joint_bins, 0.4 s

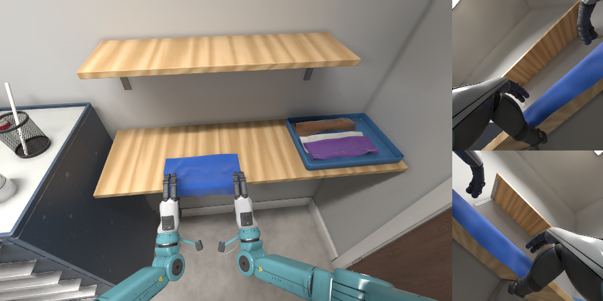R joints 23 7 -68 48 -111 -81 142, 502 -88 -12, 98 -1 -19, 19 0 98, 77, tips 15 1 124, 21 93 125, 4 93 125. L joints 20 10 -59 53 -118 -75 145, 513 114 -4, 98 -2 -19, -19 0 -98, 78, tips 15 -1 124, 21 -94 125, 4 -93 125. Torso joints 328. Base. Camera 140 -9 563, 67 -8 -74, -12 -99 0

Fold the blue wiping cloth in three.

126 135 129 147 130 133 117 207 128 128 128 128 128 128 128 128 128 125 134 130 147 131 135 117 208 128 128 128 128 128 128 128 128 128 128 128 128 128
